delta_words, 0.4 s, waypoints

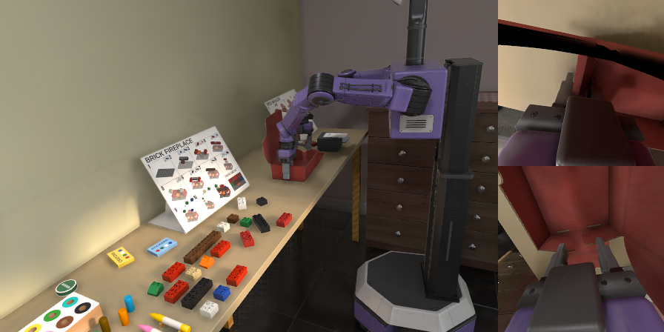R 211 545 1625, -1 100 0, -90 -1 43, 56. L 113 601 1419, -4 100 -8, 43 9 90, 31. Base. Camera 624, -4 36 93, 99 10 0

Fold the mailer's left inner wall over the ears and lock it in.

R down 9 tipright 1 open 1 L left 6 down 4 near 8 tipaway 4 tipright 2 close 18 B500500500
